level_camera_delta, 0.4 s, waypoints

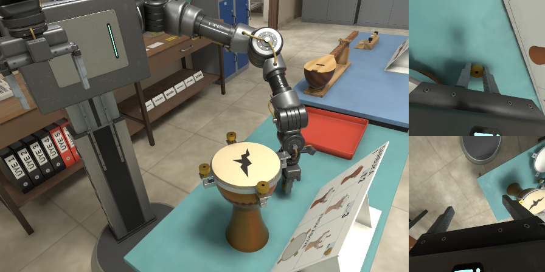R -329 235 540, 0 100 0, 80 0 60, 110. L 218 756 741, 0 100 0, 9 0 -100, 27. Base. Camera 780, -6 57 82, 100 10 0

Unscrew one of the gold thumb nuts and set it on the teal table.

R500500500 L500500500500500500517
